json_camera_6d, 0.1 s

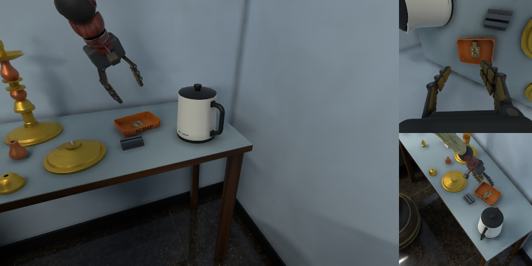R -245 -152 707, 15 54 83, -75 61 -26, 80. Camera 396, 4 -86 -51
{"arm": {"position": [-0.245, -0.152, 0.707], "rotation": [0.647, 0.584, -0.490, -0.748, 0.610, -0.261], "gripper": 0.080}}

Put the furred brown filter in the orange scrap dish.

{"done": true}
